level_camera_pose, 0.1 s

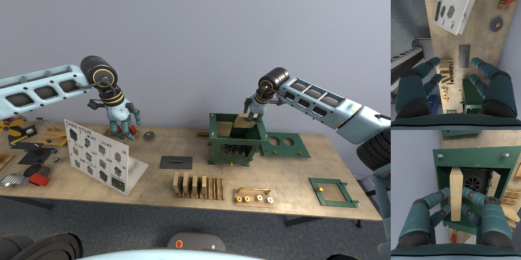R 251 455 466, 1 96 28, -5 28 -96, 13, tips 19 -14 130, 19 15 131, -19 15 131, -19 -15 130. L -243 400 338, 0 100 0, 6 0 100, 55, tips 18 36 131, 19 -35 131, -19 -36 131, -19 36 131. Base. Camera 786, 0 77 64, 100 0 0
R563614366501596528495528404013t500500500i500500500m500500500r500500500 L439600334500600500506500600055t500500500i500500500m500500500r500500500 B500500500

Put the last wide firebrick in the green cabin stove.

R563624366501596528496528404000t500521489i500468481m500467480r500532481 L439600334500600500506500600054
